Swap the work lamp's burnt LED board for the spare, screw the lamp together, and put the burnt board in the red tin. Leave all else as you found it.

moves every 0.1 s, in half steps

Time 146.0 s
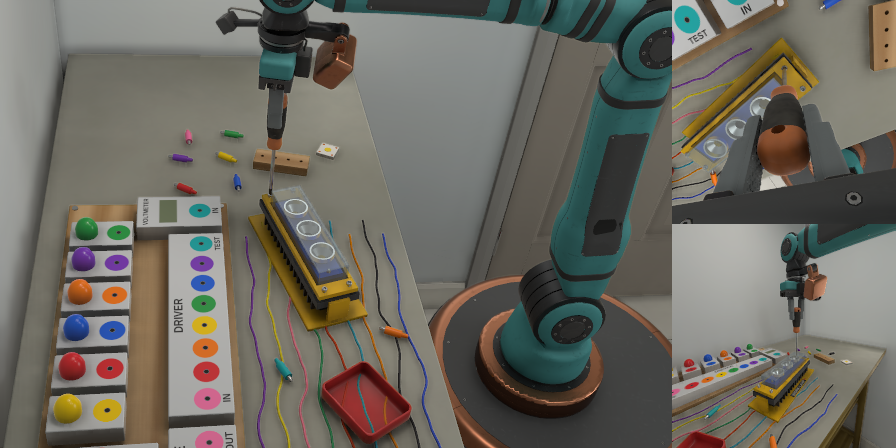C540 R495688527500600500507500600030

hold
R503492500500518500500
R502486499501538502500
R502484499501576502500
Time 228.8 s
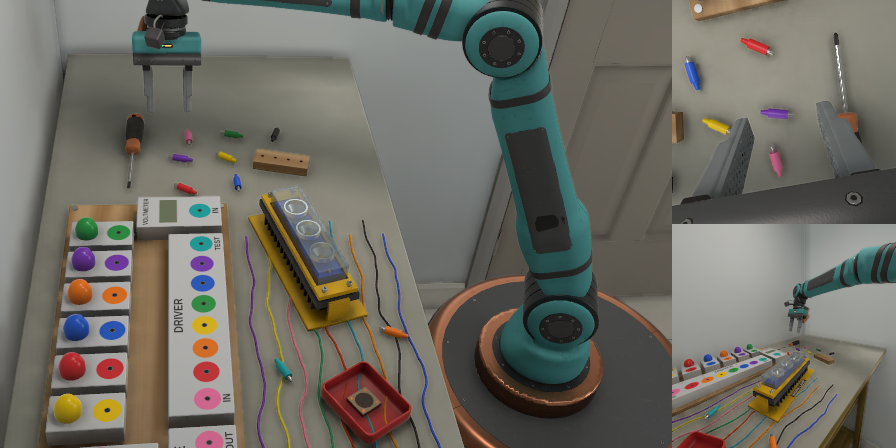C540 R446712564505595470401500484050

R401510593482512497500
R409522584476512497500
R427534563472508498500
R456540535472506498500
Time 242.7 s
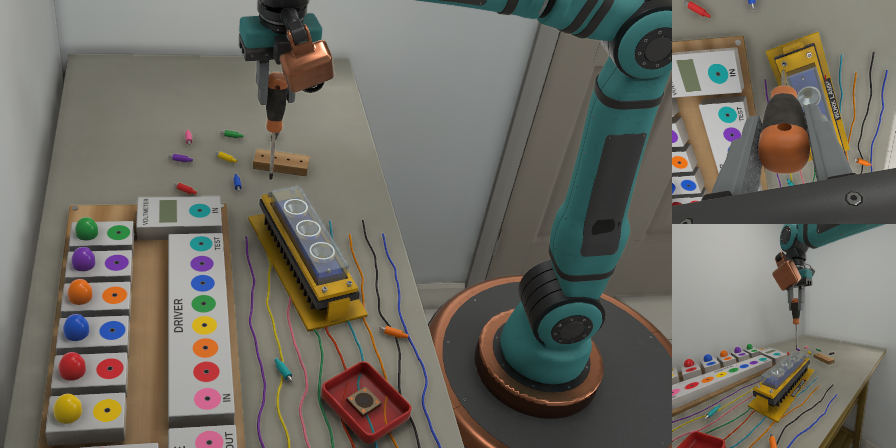C540 R494679528500600500592500539032

R503496500500366500500
R503496500500366500500
R503498500500366500500
R503498500500374500500
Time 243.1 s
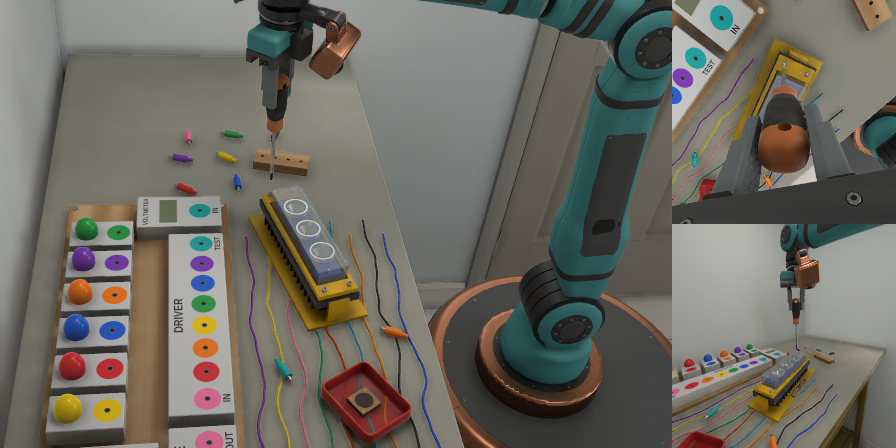C540 R495679528500600500538500593032

R503498500500410500500
hold
R503498500501484502500
hold
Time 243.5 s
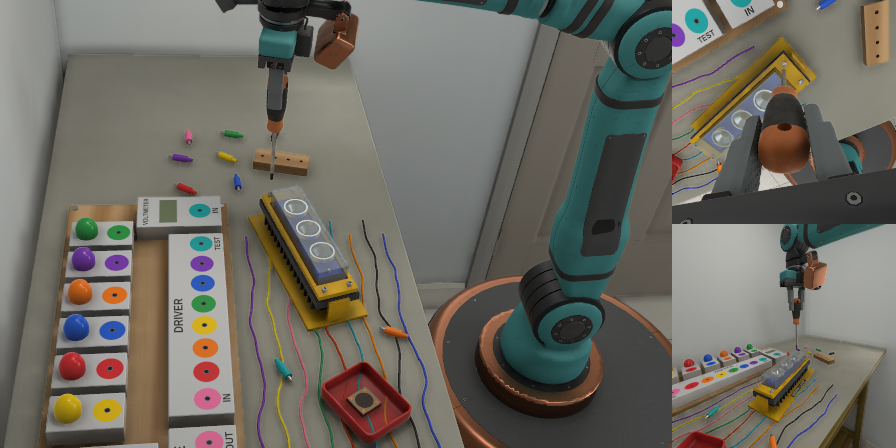C540 R495679528500600500508500600032

hold
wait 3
R501496502500498500500
hold
hold
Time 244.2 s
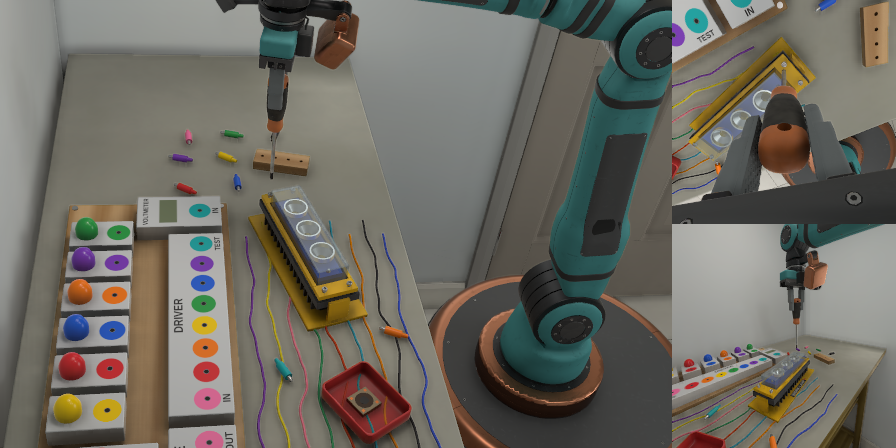C540 R495679528500600500508500600032

hold
R503518500
R503536500
R503542500
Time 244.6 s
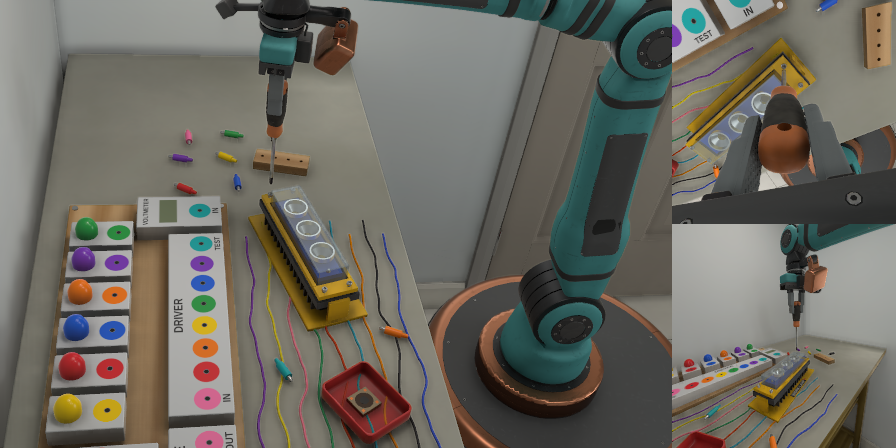C540 R495683528500600500507500600032

R503534500
R503522500
R503514500500508500500
R503506500500544500500
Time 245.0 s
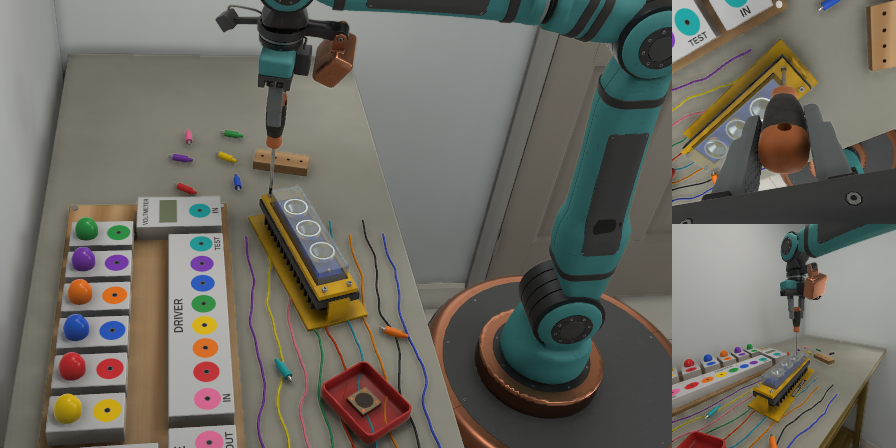C540 R495687528500600500510500600032

R502502499500586500500
R502500499500618500500
R500502500499630498500
R500502500499634498500
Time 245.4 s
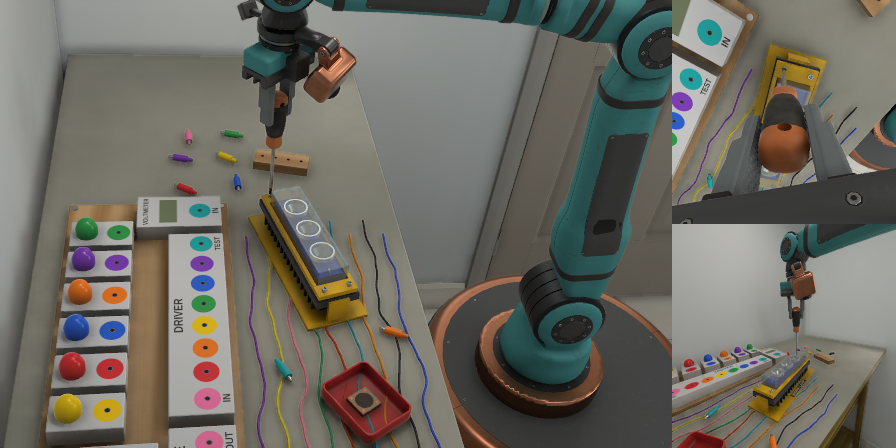C540 R495687528500600500568500573032

R501502502500636500500
R501502502500636500500
R503500500500636500500
R501500502498636501500
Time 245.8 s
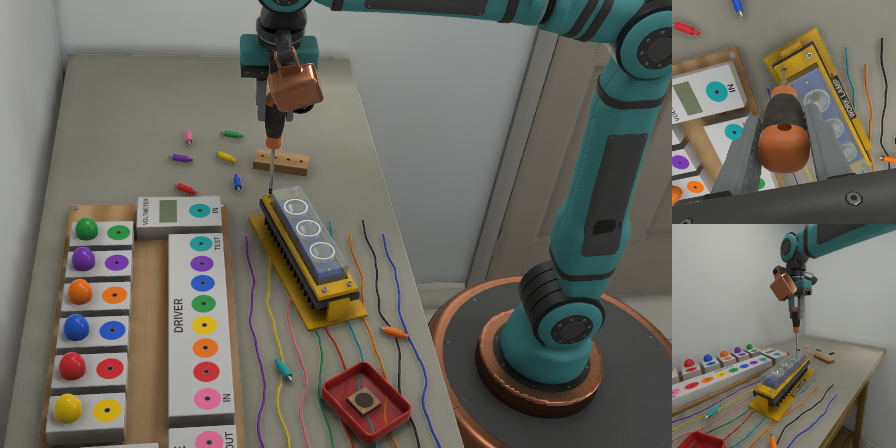C540 R494687528500600500600500503032

R501500502500636500500
R501500502500634500500
R501500502501634502500
R503502500501634502500
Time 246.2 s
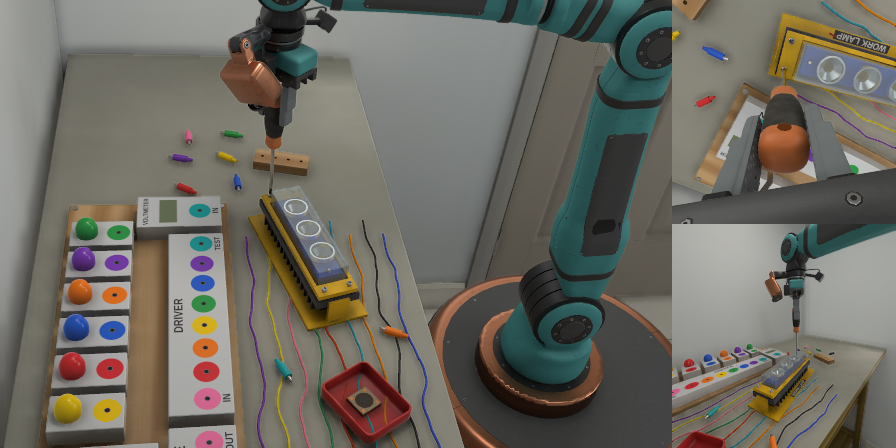C540 R494687528501600500579499439032

R503502500501636502500
R501502502501636502500
R501502502500636500500
R501502502500636500500
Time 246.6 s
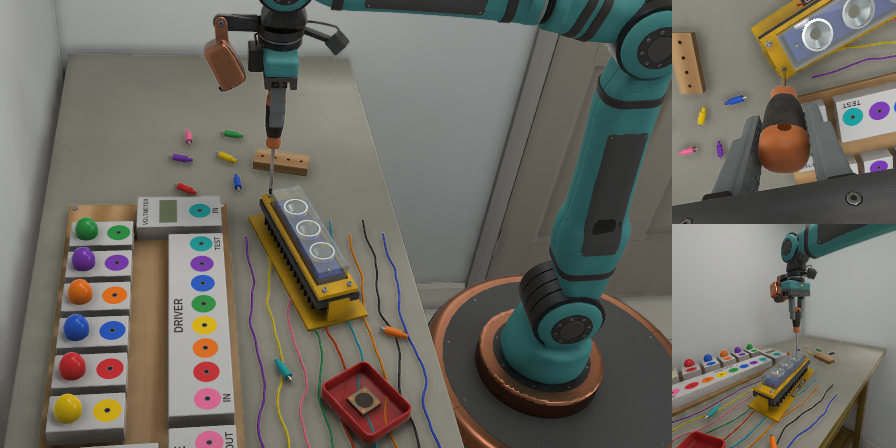C540 R494687528500600499503499400032

R503502500503634500500
R503502500503634500500
R503502500503634500500
R504502502502636499500
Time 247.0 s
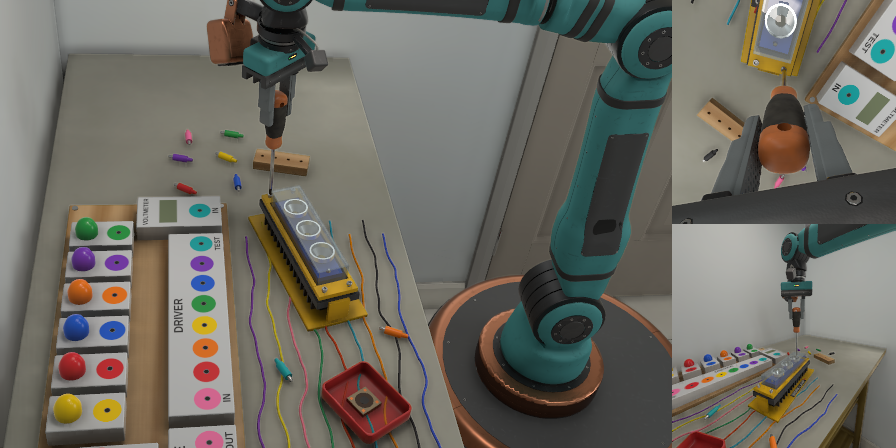C540 R495688528500600499432500427032

R504502502502636499500
R503502500502636499500
R503502500502636499500
R503502500502634499500
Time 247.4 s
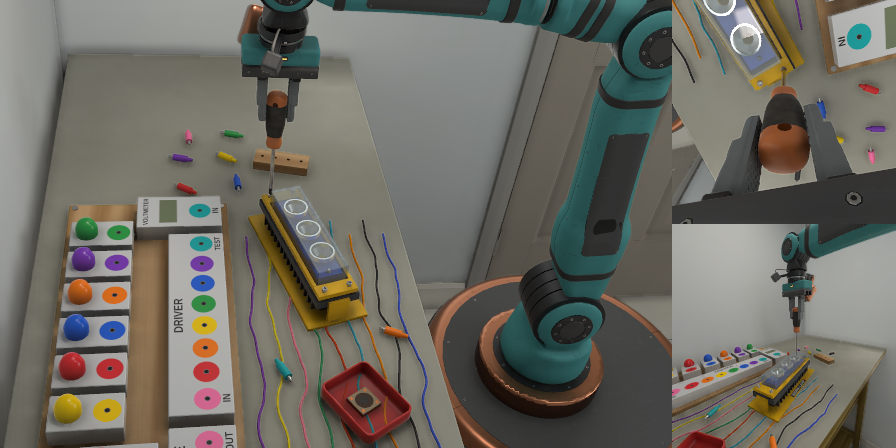C540 R495688528500600499401499488032

R503502500502634499500
R503502500502634499500
R503502500502636499500
R503502500502636499500
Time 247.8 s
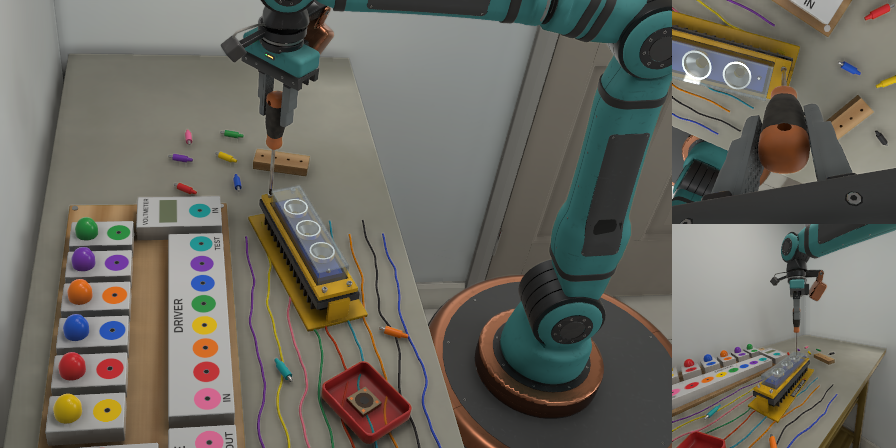C540 R495688528499600500421500561032

R503502500499628498500
R503502500499592498500
hold
hold
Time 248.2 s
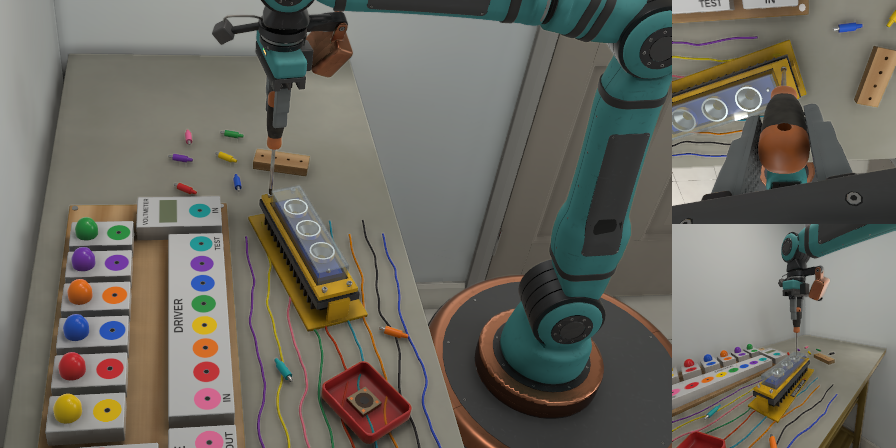C540 R495688528499600500469500595032

R502502499502504499500
hold
hold
hold
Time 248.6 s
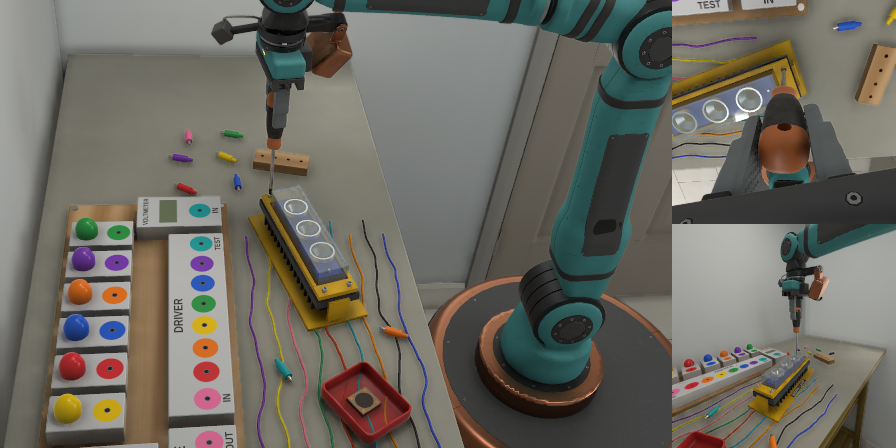C540 R495688528500600500470500595032

R503494500499484498500
R503488500499464498500
R501486502500426500500
R504490502500392500500
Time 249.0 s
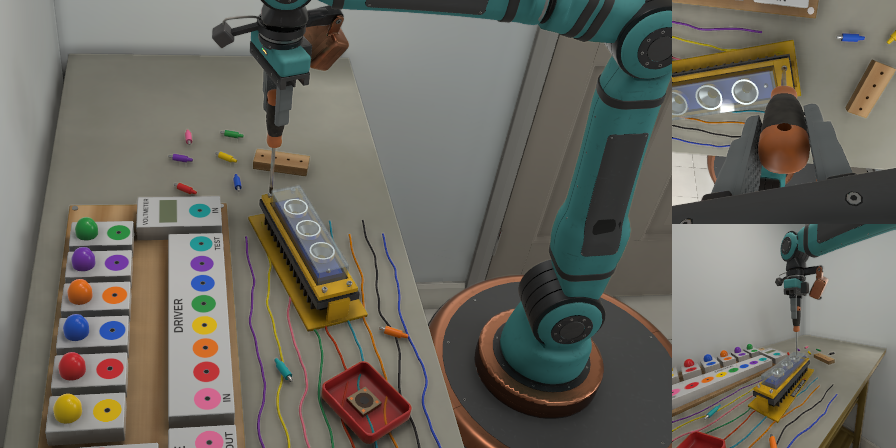C540 R495686528500600500446500584032

R503494503500370500500
R503496500500360500500
R501498502500358500500
R502498499500358503500
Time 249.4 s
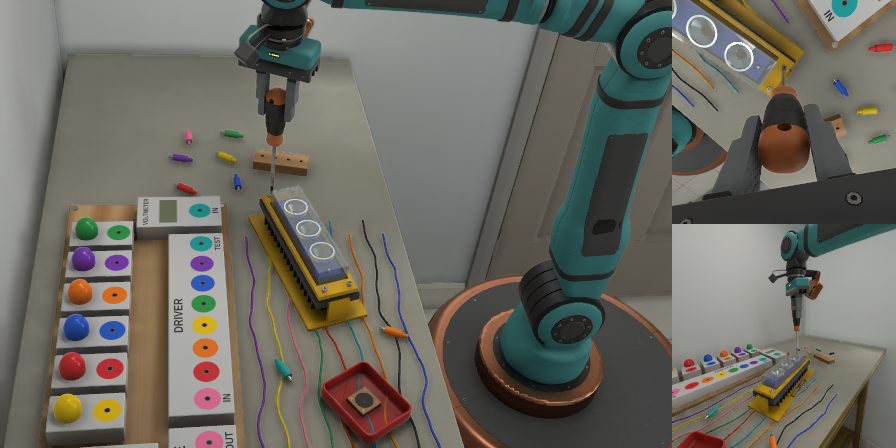C540 R495686528501600500402501520032

R501498502500358503500
R503496500498358501500
R501496502500358500500
R500498500500358500500
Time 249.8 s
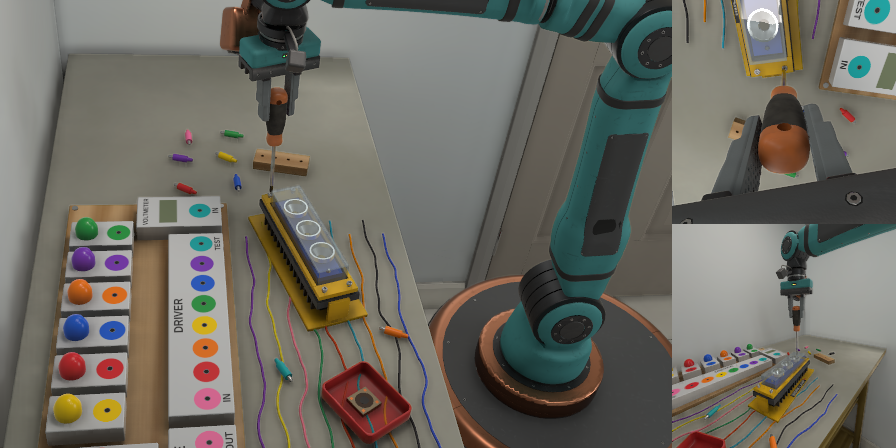C540 R495686528500600500419500441032

R500498500500358500500
R503498500500358500500
R503498500500358500500
R503498500498358501500
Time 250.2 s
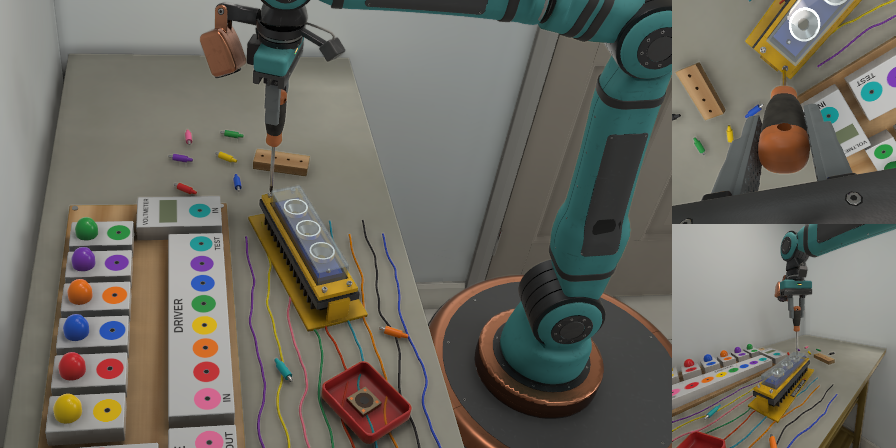C540 R495686528500600500479500402032

R502498499498356501500
R502498499498356501500
R502498499500356500500
R503498500500358500500
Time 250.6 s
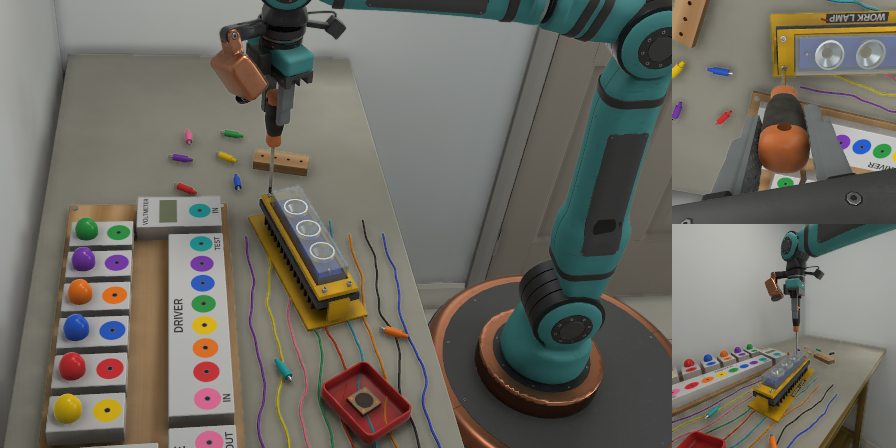C540 R494687528500600500567500426032

R503498500500358500500
R503496500500358500500
R502496499500358500500
R502498499500364500500
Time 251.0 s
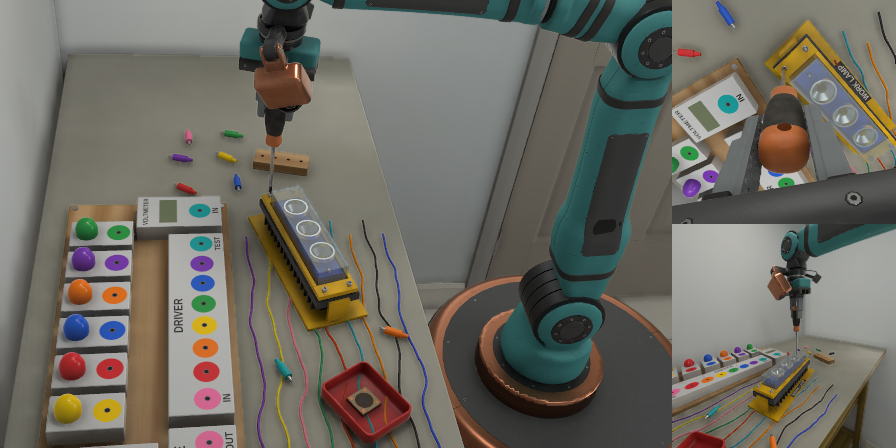C540 R495686528500600500600500499032

R502504499502398499500
R501508502
R501508502502516499500
R501504502500576500500
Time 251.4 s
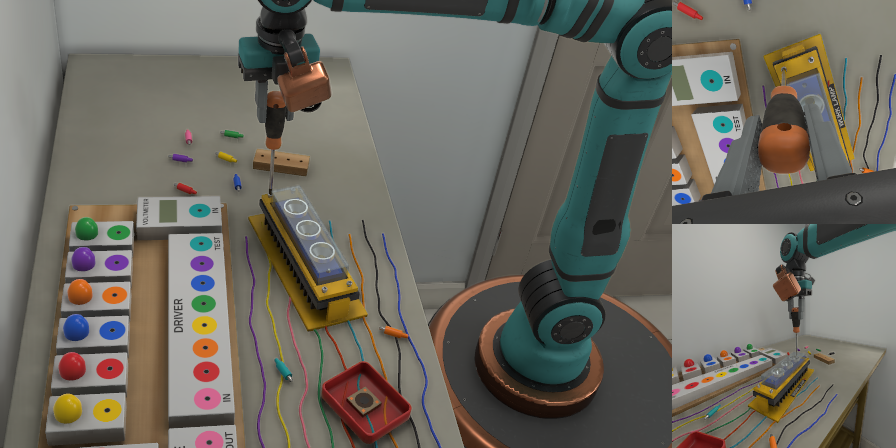C540 R494688528500600500597500524032

R501502502500616500500
R501502502500632500500
R501502502500636500500
R503502500501638502500
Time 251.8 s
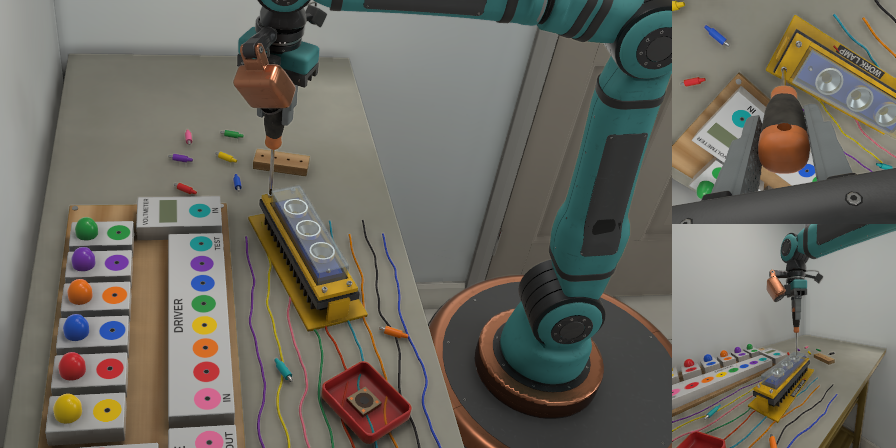C540 R494688528501600500588499452032

R503502500501638502500
R503502500501638502500
R501502502500638500500
R501502502500638500500
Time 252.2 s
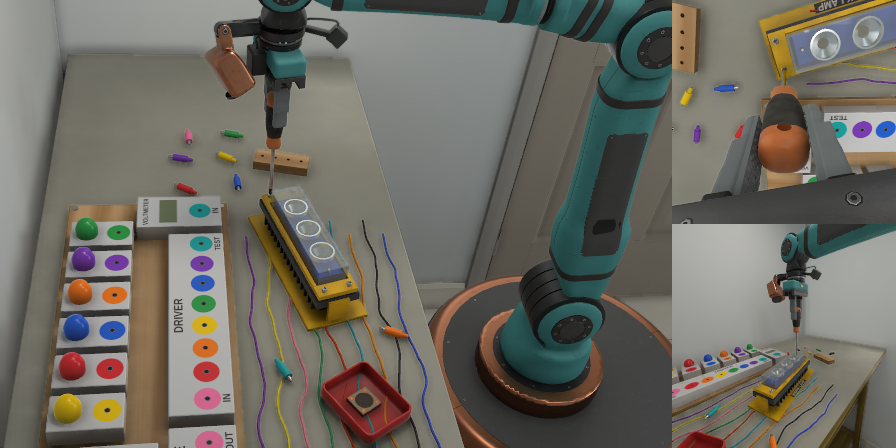C540 R494688528500600499527499404032

R501502502502638499500
R503502500503638500500
R503502500503638500500
R504502502503638500500
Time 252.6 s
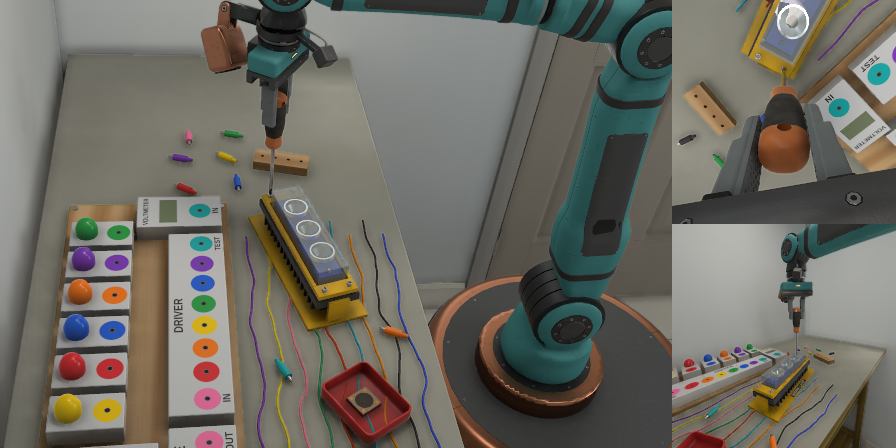C540 R495688528500600499450500413032

R504502502503638500500
R503502500502638499500
R503502500502640499500
R503502500502640499500
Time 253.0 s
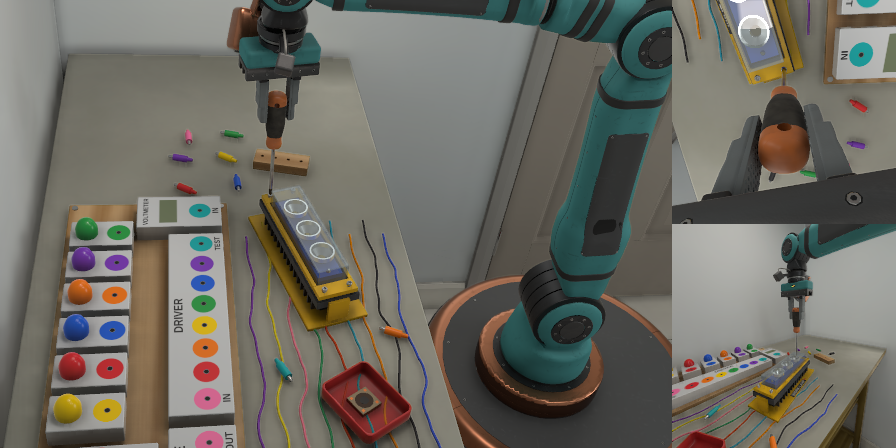C540 R495688528500600499403500476032

R503502500502638499500
R503502500502638499500
R503502500502638499500
R503502500502638499500
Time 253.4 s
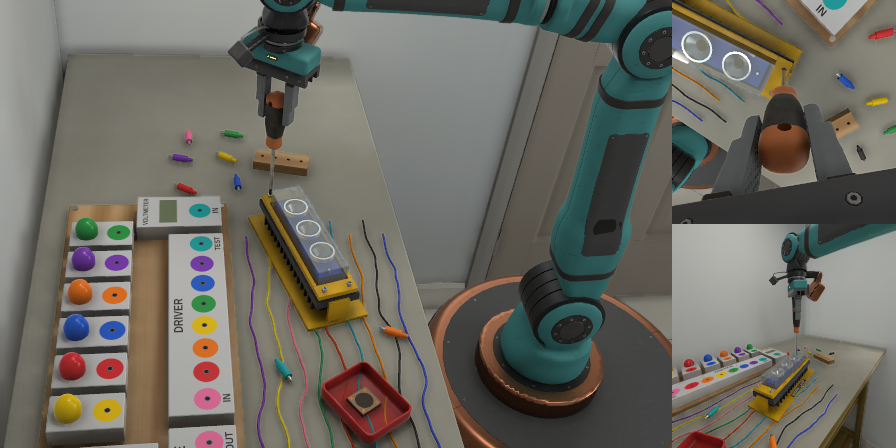C540 R495688528500600500415500553032

R503502500502638499500
R503502500502630499500
R503502500502594499500
hold
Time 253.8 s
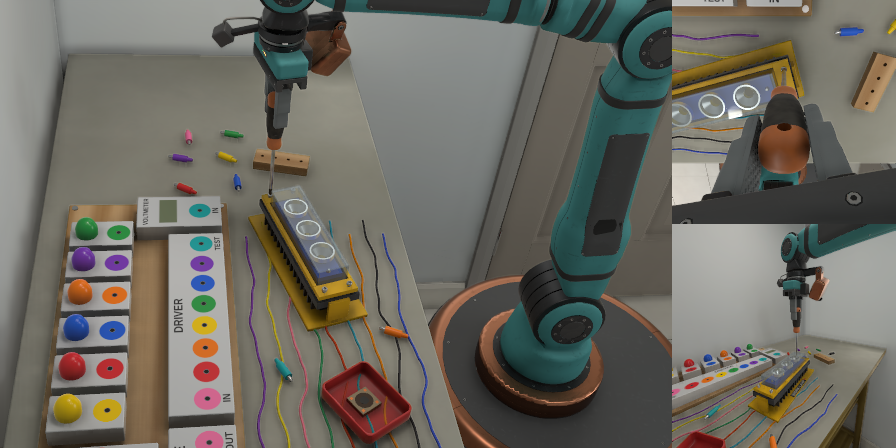C540 R495688528500600500466500594032

hold
R503502500499506498500
hold
hold
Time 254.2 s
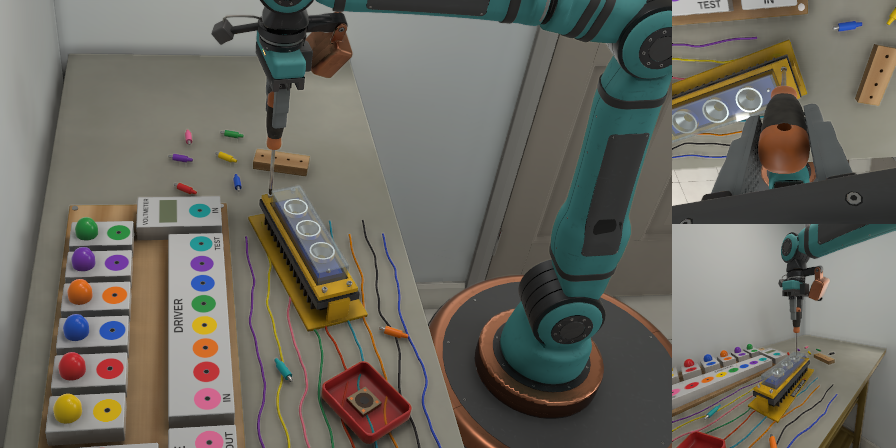C540 R495688528500600500470500595032

hold
R502494499502484499500
R502488499502464499500
R503486500500426500500
R503490500500394500500
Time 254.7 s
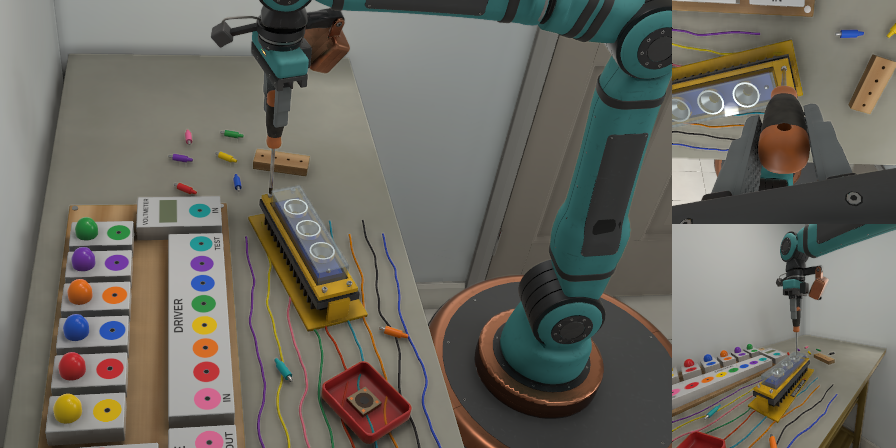C540 R495687528500600500453500588032

R504494502500370500500
R501498502500360500500
R501498502500358500500
R501498502498358501500
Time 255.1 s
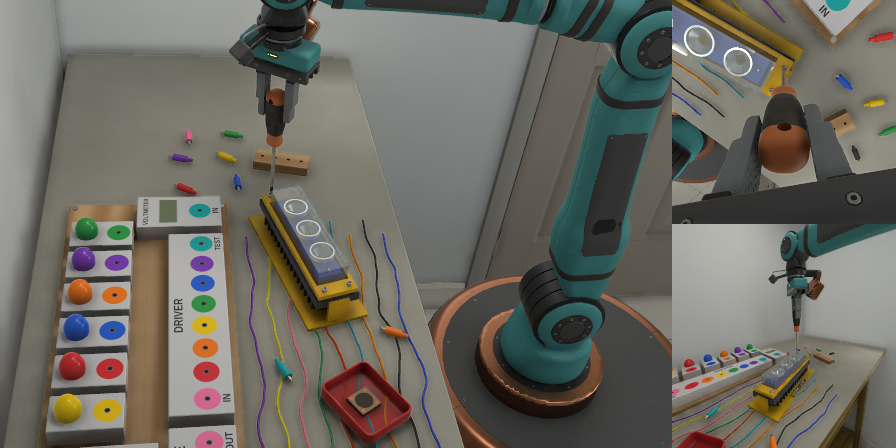C540 R495687528501600500405501530032

R503496500498358501500
R503496500498358501500
R503498500501358502500
R501498502501358502500
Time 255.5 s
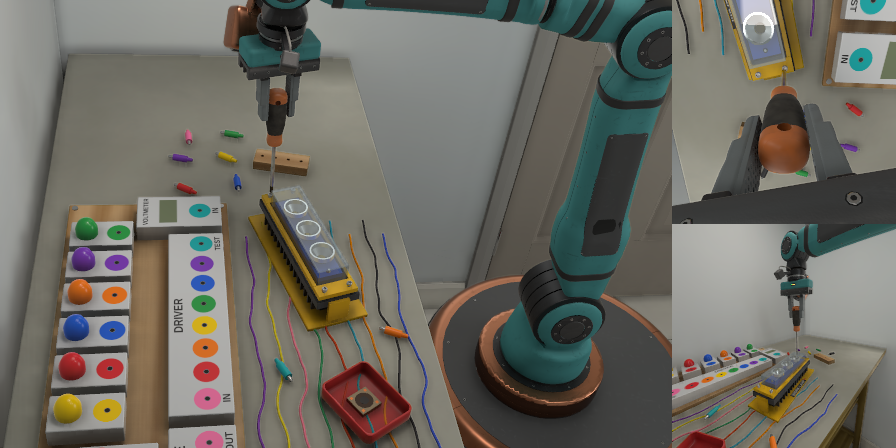C540 R495686528500600500409500459032

R502498499500358500500
R502498499500358500500
R502498499498358501500
R501498502498356501500
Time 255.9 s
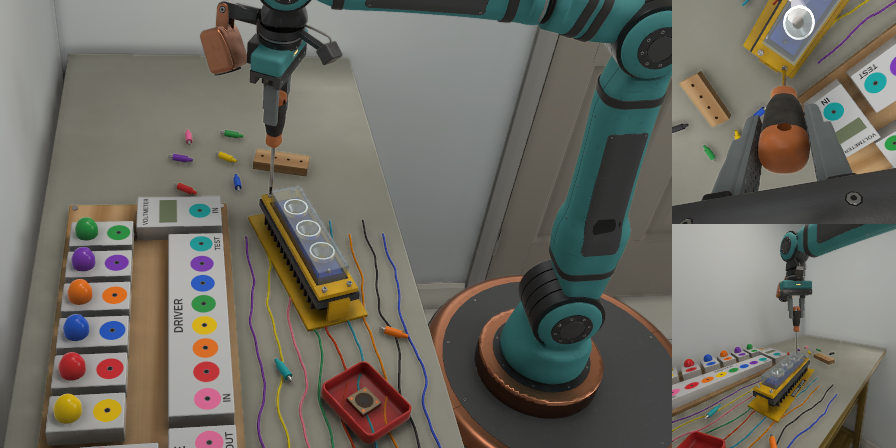C540 R495687528500600500479500402032

R501496502500356500500
R501498502500356500500
R502498499500358500500
R503498500499358498500
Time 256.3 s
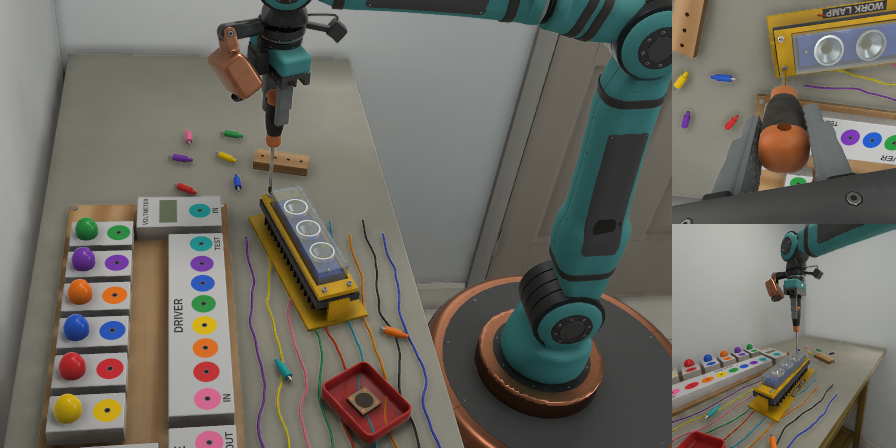C540 R494687528500600500559500419032

R503496500500358500500
R503498500500358500500
R502498499500358500500
R502498499500364500500
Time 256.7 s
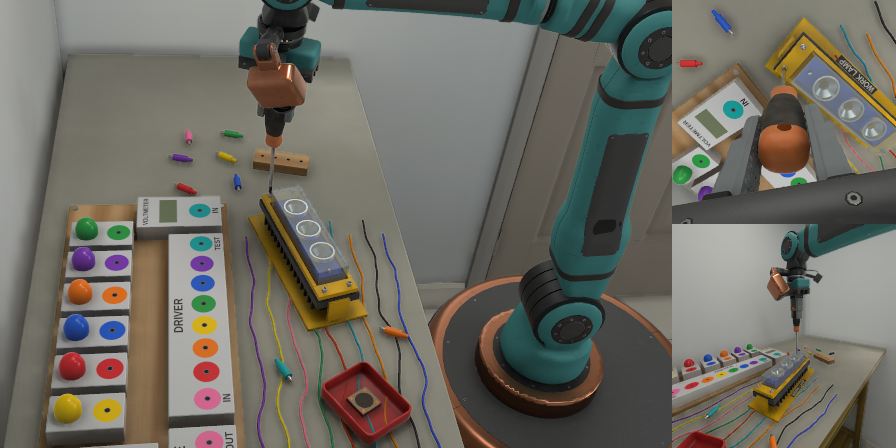C540 R495687528500600500598500478032

R502504499500396500500
R503508500
R503508500502516499500
R501504502500576500500
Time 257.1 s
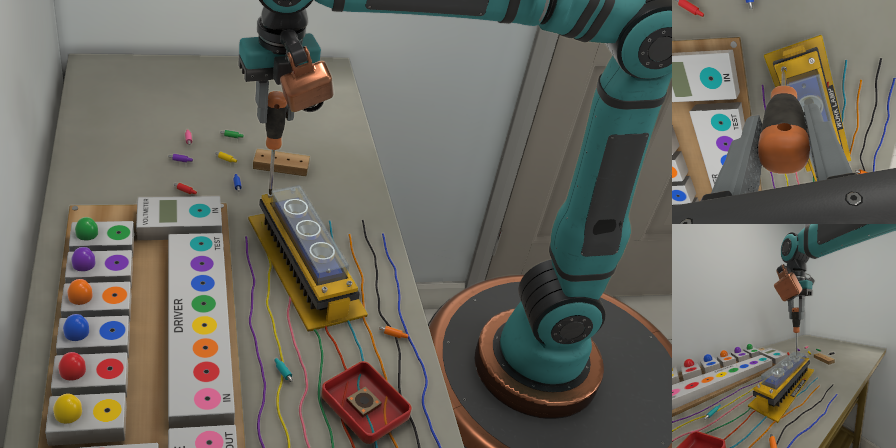C540 R495688528500600500595500530032

R501502502500618500500
R501502502500634500500
R501502502500638500500
R501502502500638500500
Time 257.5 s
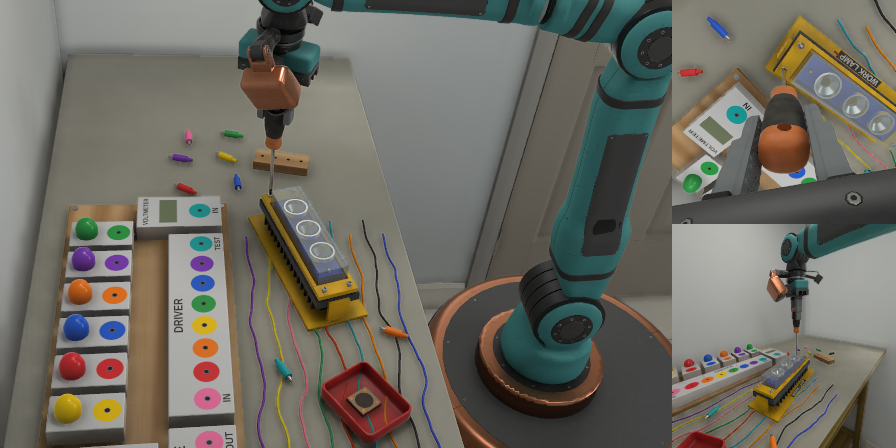C540 R494688528500600500592500461032

R503502500500638500500
R503502500502638499500
R503502500502638499500
R503502500502638499500
